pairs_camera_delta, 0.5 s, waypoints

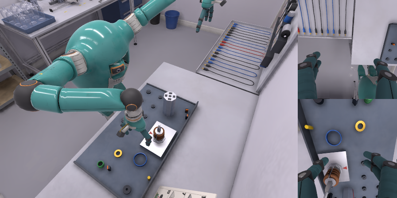R -49 155 699, 2 65 76, -80 -44 40, 86, tips 0 -56 146, 12 47 146, -12 48 147. L 296 -409 910, 2 66 75, -55 64 -54, 126, tips 0 75 145, 12 -74 147, -12 -74 147. Base. Camera 728, -2 -65 -76

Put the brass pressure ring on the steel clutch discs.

R: position x=-85 y=+48 z=+16 rotation rx=-0.1 ry=+1.1 rz=+0.8 grip=-31 thumb thumb_x=+0 thumb_y=+17 thumb_z=-8 index index_x=+0 index_y=-16 index_z=-16 middle middle_x=+0 middle_y=-17 middle_z=-15 | L: position x=+0 y=+0 z=+0 rotation rx=+0.0 ry=+0.0 rz=+0.0 | base forward=+0 left=+0 turn_left=+0.0
